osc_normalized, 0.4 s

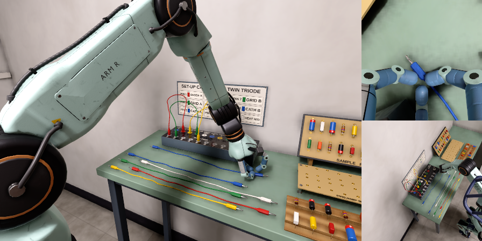R 556 -140 9, 25 -39 -88, -50 73 -47, 13, tips 0 -15 132, 12 7 131, -12 7 131. Base. Camera -66 -344 428, 71 61 -34, 64 -76 -3

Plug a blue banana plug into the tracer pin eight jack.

[0.003, 0.000, -0.047, 0.000, 0.000, 0.000, 0.77, 0.000, -0.009, 0.007, 0.008, 0.002, 0.006, -0.007, 0.005, 0.007, 0.000, 0.000, 0.000]
